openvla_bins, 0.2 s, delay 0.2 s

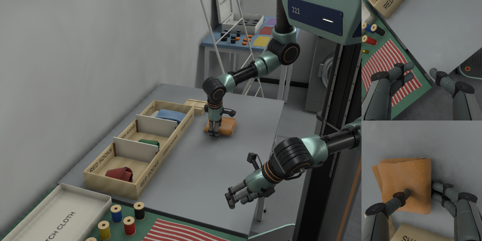R 156 34 1497, 13 66 74, -33 73 -59, 41, tips 0 -29 146, 12 29 146, -12 28 147. L 164 228 996, -45 61 65, 85 7 53, 29, tips 0 24 145, 12 -22 147, -12 -23 147. Base. Camera 800, -1 -87 -50

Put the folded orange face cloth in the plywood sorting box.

129 128 130 131 128 127 52 128 135 126 128 124 126 128 123 126 128 128 128 128 128 128 59 128 128 128 128 128 128 128 128 128 128 128 128
